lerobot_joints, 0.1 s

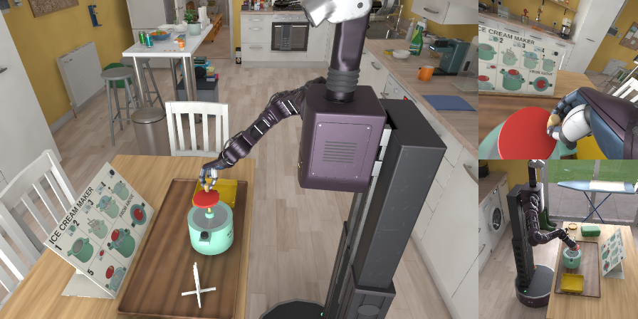R joints 34 61 -71 123 9 -62 111, 435 -186 239, 17 33 -93, 89 -45 0, 13, tips 13 26 104, 20 52 105, 5 51 105, -8 34 51, -18 33 46. Torso joints 850. Base. Camera 164 676 956, 14 -82 -56, -99 -16 -2
{"j1.pos": 34.0, "j2.pos": 61.2, "j3.pos": -71.3, "j4.pos": 122.8, "j5.pos": 9.4, "j6.pos": -62.4, "j7.pos": 110.5, "grip.pos": 16, "thumb_x.pos": 12.6, "thumb_y.pos": 25.8, "thumb_z.pos": 104.4, "index_x.pos": 19.7, "index_y.pos": 52.2, "index_z.pos": 105.0, "middle_x.pos": 4.9, "middle_y.pos": 51.1, "middle_z.pos": 105.2, "ring_x.pos": -8.2, "ring_y.pos": 33.6, "ring_z.pos": 50.5, "little_x.pos": -17.7, "little_y.pos": 32.9, "little_z.pos": 45.8, "t1.pos": 849.8, "forward.pos": 0.0, "left.pos": 0.0, "turn_left.pos": 0.0}

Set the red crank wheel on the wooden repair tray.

{"j1.pos": 36.7, "j2.pos": 60.5, "j3.pos": -70.2, "j4.pos": 111.9, "j5.pos": 14.6, "j6.pos": -53.6, "j7.pos": 105.7, "grip.pos": 0, "thumb_x.pos": 13.6, "thumb_y.pos": 38.8, "thumb_z.pos": 100.4, "index_x.pos": 18.7, "index_y.pos": 46.2, "index_z.pos": 103.0, "middle_x.pos": 4.9, "middle_y.pos": 44.1, "middle_z.pos": 102.2, "ring_x.pos": -8.2, "ring_y.pos": 33.6, "ring_z.pos": 48.5, "little_x.pos": -17.8, "little_y.pos": 33.9, "little_z.pos": 43.8, "t1.pos": 849.8, "forward.pos": 0.0, "left.pos": 0.0, "turn_left.pos": 0.0}
